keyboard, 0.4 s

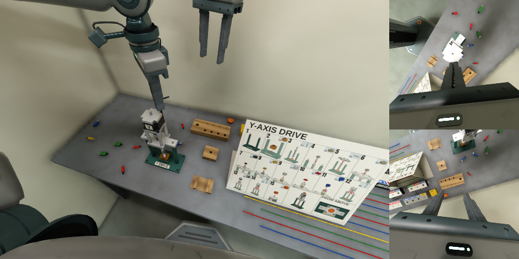R 56 210 490, -1 100 -1, -73 0 69, 60. L -108 295 344, 0 100 -1, -47 1 88, 3. Base. Head 9 50. Camera 1397, 0 77 64, 100 0 0

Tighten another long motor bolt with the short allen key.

L> f3 x3
